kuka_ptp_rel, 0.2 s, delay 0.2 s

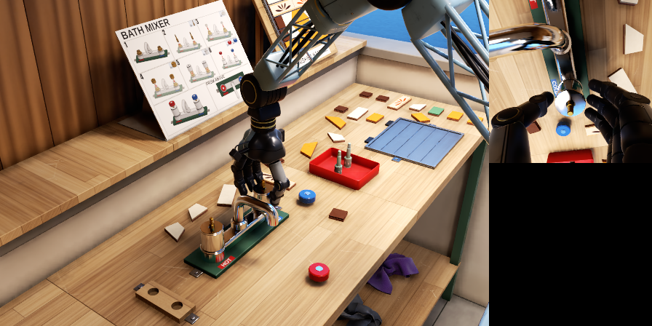R joints 8 42 -7 95 6 43 -3, 757 -162 90, 0 0 -100, 97 -25 1, 61, tips 0 -43 176, 30 40 178, 0 41 178, -30 40 178. Torso joints 574. Camera 111 793 820, 52 -70 -49, -81 -59 -2

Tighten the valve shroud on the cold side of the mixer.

PTP_REL {A1 3.83, A2 0.09, A3 5.36, A4 0.10, A5 -5.31, A6 0.02, A7 -17.39}
GRIP(60.7)
